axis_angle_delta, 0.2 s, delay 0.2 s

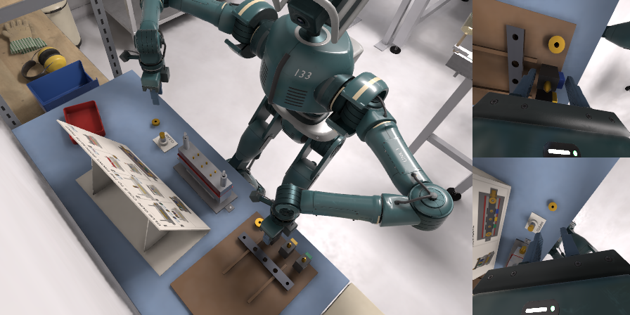R 390 -272 158, 1 0 -100, -72 -69 -1, 36. L 385 277 45, 0 1 -100, -100 -1 0, 59. Base. Camera 759 438 984, -41 -38 -83, -74 67 6

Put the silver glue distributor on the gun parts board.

right position: 0.0 0.0 0.0
left position: 0.4 -2.8 6.3; rotation: -0.96 0.17 -0.24 0.1; gripper: 6.2
